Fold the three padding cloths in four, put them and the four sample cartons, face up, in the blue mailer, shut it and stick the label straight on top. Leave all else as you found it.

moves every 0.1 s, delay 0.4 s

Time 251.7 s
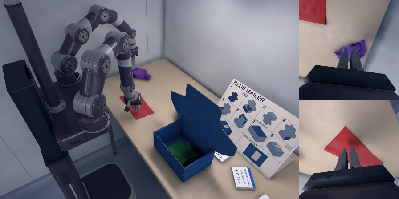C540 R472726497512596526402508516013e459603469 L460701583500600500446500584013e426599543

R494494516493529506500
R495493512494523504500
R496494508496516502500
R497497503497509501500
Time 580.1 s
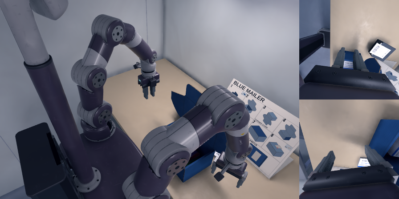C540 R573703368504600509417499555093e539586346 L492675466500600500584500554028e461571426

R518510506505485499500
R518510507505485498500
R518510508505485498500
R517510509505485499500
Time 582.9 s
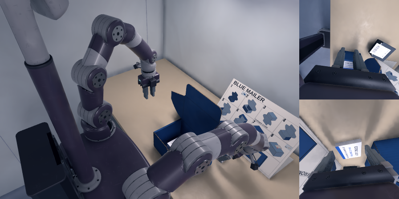C540 R588725414473588539418500443093e558632362 L492676466500600500584500554028e461571426

R497503502
R498503502
R498504502
R497504501
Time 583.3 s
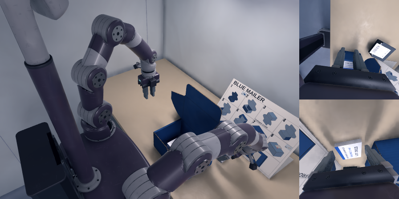C540 R587726415473588539418500443093e557633363 L492676466500600500584500554028e461571426

R498504501
R498504500
R498504500
R498504500
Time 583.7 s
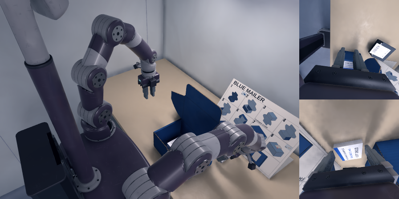C540 R586729416472588538419500442093e557635364 L492676466500600500584500554028e461571426

R499503500
R500502500
hold
hold
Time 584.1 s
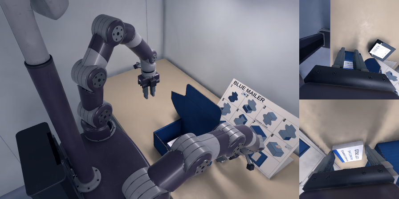C540 R586731416472588538419500442093e557637364 L492676466500600500584500554028e461571426

R499499499500500499496
hold
R499498499500500500496
hold
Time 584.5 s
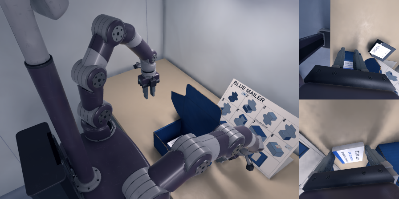C540 R586732417472588538419500442093e557638364 L492676466500600500584500554028e461571426

R500499499500500500496
hold
R499499499500500500496
hold
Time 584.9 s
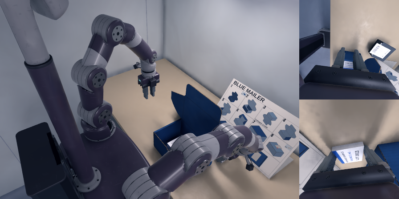C540 R586732417473588538419500442085e557637365 L492676466500600500584500554028e461571426

hold
R500499500500500500506
hold
R499499499
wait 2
R503493495
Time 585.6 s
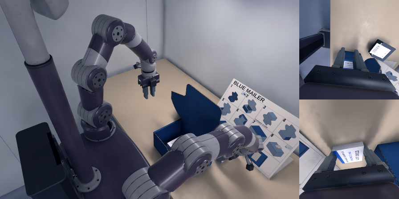C540 R586732417473588538419500442082e557638365 L492676466500600500584500554028e461571426

R507486490499501499500
R512482482498503499500
R516481474498504499500
R518484469499504499500
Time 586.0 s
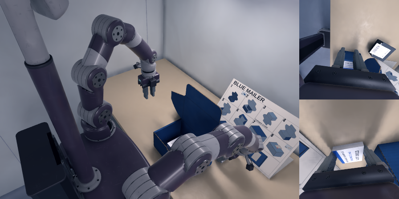C540 R586732417473588538419500442082e557638365 L492676466500600500584500554028e461571426

R518488468499504500500
R517489467498506500500
R516488467497509499500
R512488466496512498500
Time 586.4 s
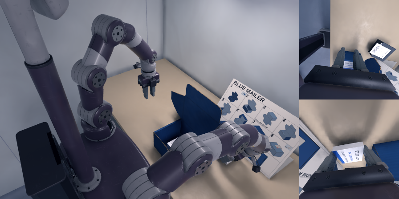C540 R591725409476589538416500445082e559630360 L492676466500600500584500554028e461571426

R508488464495514498500
R505488464494514498500
R502488464494515499500
R497488468494515499500
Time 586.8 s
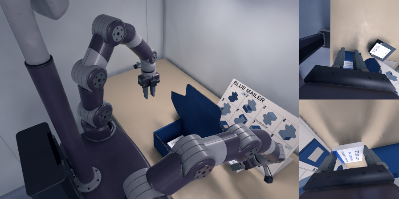C540 R599720395480590538411500454082e561624351 L492676466500600500584500554028e461571426

R493488473494515499500
R489488479495515499500
R485487485495515500500
R482487488495515501500
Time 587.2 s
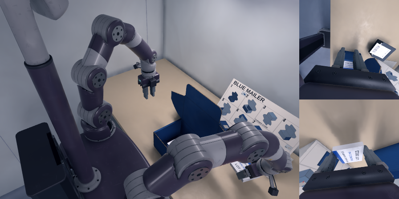C540 R601715379491594534403500475082e559613344 L492675466500600500584500554028e461571426

R480487489496516501500
R478487490497516501500
R477487491497515501500
R477487491496516501500
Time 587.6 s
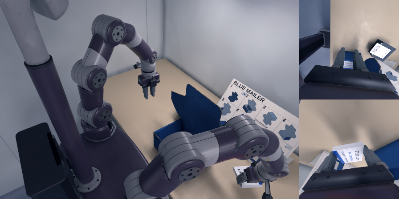C540 R597710369499596528400500498082e553603340 L492675466500600500584500554028e461571426

R477488492496516502500
R477488494497515502500
R477488495497516501500
R478489496496516501500
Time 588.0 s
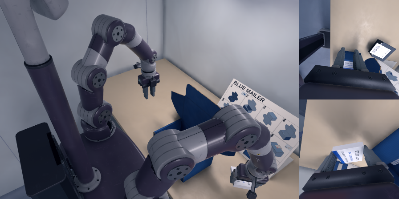C540 R588705365505597523403500522082e546593339 L492675466500600500584500554028e461571426

R478489499496515502500
R477489505498515501500
R474489510499515501500
R472489517499513501500
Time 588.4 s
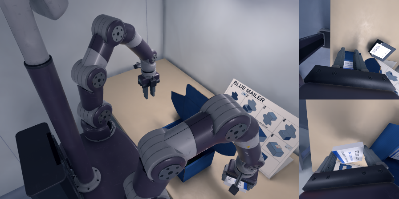C540 R578700362508598516411500546082e538585339 L492676466500600500584500554028e461571426

R471491523500510501500
R471492526501509500500
R472494527501509500500
R473495528501509501500
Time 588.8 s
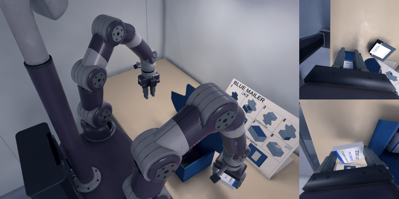C540 R568695365510599510425501566082e530579342 L492676466500600500584500554028e461571426

R473497528501508501500
R474499530502505499500
R475500531503503497500
R476502531504501496500
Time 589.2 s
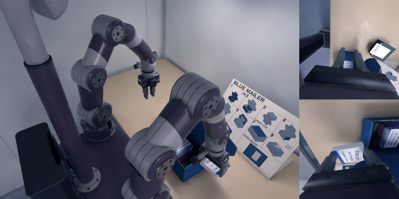C540 R556692376512599508436501577082e522576347 L492676466500600500584500554028e461571426

R476503531504501496500
R476503531504501496500
R477504531504501496500
R477506531505501496500
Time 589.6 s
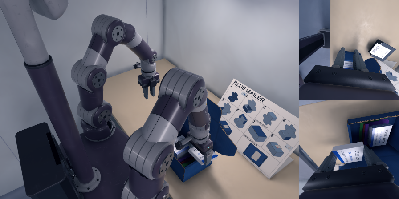C540 R545691389515598509443501582082e515577353 L492676466500600500584500554028e461571426

R478509530505501495500
R480514528505500493500
R482520525506499492500
R487527517507499493500
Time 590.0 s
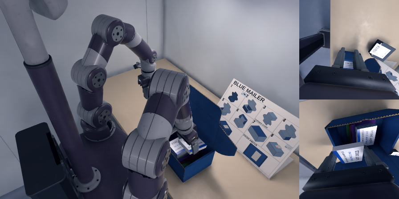C540 R536693404522597513445501584082e508581359 L492676466500600500584500554028e461571426

R492531509506499493500
R496528504504499495500
R498520501503500497500
R499511499
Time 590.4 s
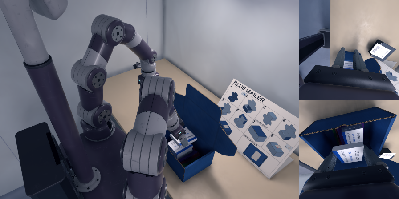C540 R527700417532593519446501584082e501591365 L492676466500600500584500554028e461571426

hold
hold
hold
R500500499
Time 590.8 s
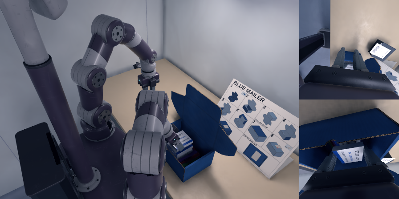C540 R525711420539589524446501584082e498603367 L492676466500600500584500554028e461571426

R500502499
R500503499
R500503499
R500502498
R500503498
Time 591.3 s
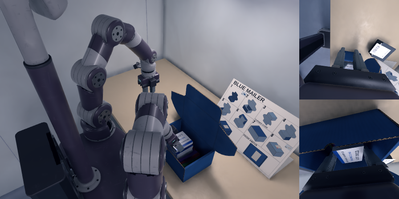C540 R525713420539588525446500584082e498605367 L492676466500600500584500554028e461571426

R501503499
R501503499501499500500
R500503499
R500503499
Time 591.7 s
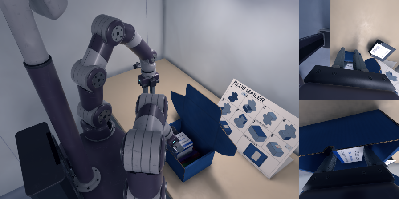C540 R525714420540588525446500584082e498606367 L492676466500600500584500554028e461571426

R500503498
R500503499
R500503499
R500503498
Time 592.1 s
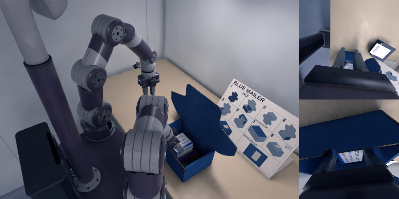C540 R526716420539588526446500584082e498608367 L492676466500600500584500554028e461571426

R500499499
R499498498
hold
hold
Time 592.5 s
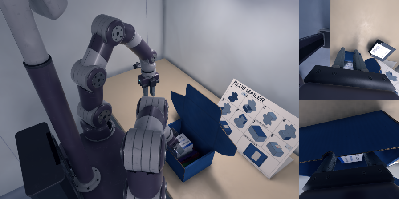C540 R526718420540588526446500584082e498609367 L492676466500600500584500554028e461571426

R500500499
hold
hold
hold
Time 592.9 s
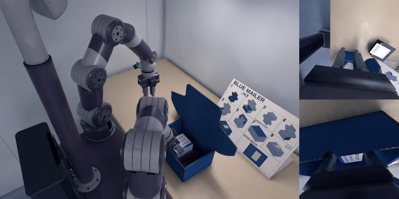C540 R526717420539588526446500584082e498609367 L492676466500600500584500554028e461571426

R500500498500500500512
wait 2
R499499499
hold
R500499499
hold
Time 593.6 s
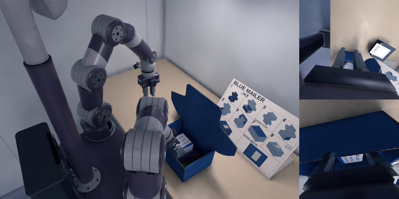C540 R526717420540588526446500584094e498609367 L492676466500600500584500554028e461571426

hold
hold
R500495499e500496500 L500495498e500496500
R500487499e500488500 L500487498e500488500
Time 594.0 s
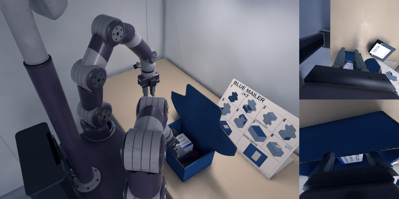C540 R526717420539588526446500584094e498609367 L492676466500600500584500554028e461571426

R499480499e500481501 L500480499e500481500
R499475498e499477500 L499475499e499478499
R500473498e500475499 L499473498e498477498
R500475499e500476500 L500475498e499477499
R500478499e500479501 L500478498e500478500
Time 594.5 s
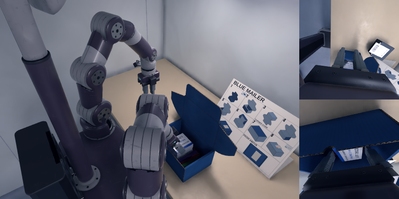C540 R526714420539588526446500584094e498606367 L492672466500600500584500554028e461568426

R500478499e500479500 L500478499e500478500
R500478499e500479500 L500477499e500478500
R500479499e500480501 L499479498e500479501
R500484498e500484502 L499484498e502481503
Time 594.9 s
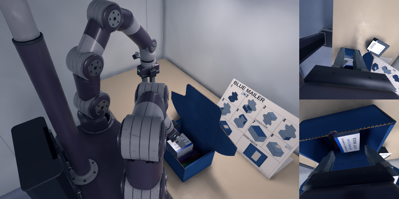C540 R526703420539588526446500584094e498595367 L492661466500600500584500554028e461558425

R500491498 L500491498e502489503
hold
L500499499
hold
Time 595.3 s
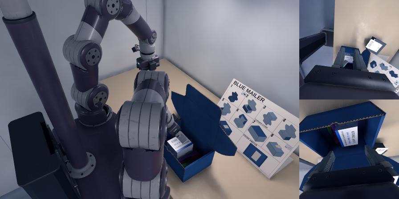C540 R526693420539588526446500584094e498586367 L492652466500600500584500554028e461549425

hold
R504494493498498501496 L503499499
R510488486495495503500 L508501500
R517483479492492505500 L513503501
R522479475490490507496 L515504502
